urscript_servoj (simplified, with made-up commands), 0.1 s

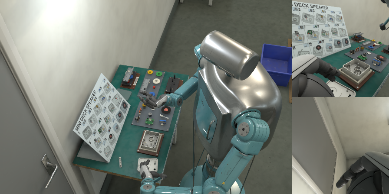R joints -19 27 -23 124 32 38 -125, 378 -201 1174, 72 -38 58, 29 93 24, 19, tips 15 22 124, 15 70 126, 7 43 74. L joints 35 22 -38 67 93 -80 -28, 391 78 928, -64 -38 -67, -52 86 0, 96, tips 15 12 123, 21 -106 124, 4 -106 125. Torso joints 428. Base. Camera 556 856 2367, -12 -65 -75, -97 25 -6
right: servoj([-0.3383, 0.4784, -0.3963, 2.1662, 0.5664, 0.6594, -2.1736])
right: rq_move(203)
right: set_thumb([0.015, 0.022, 0.124])
right: set_index([0.015, 0.070, 0.126])
right: set_middle([0.007, 0.043, 0.074])
left: servoj([0.6089, 0.3828, -0.6584, 1.1731, 1.6298, -1.3891, -0.4941])
left: rq_move(0)
left: set_thumb([0.015, 0.012, 0.123])
left: set_index([0.021, -0.106, 0.124])
left: set_middle([0.004, -0.106, 0.125])
set_torso([0.428])
set_base([0.000, 0.000, 0.0000])

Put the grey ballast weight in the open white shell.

right: servoj([-0.3821, 0.4511, -0.3965, 2.1939, 0.6637, 0.6618, -2.1485])
right: rq_move(204)
right: set_index([0.015, 0.071, 0.125])
left: servoj([0.6102, 0.3823, -0.6610, 1.1773, 1.6262, -1.3888, -0.4919])
set_torso([0.427])
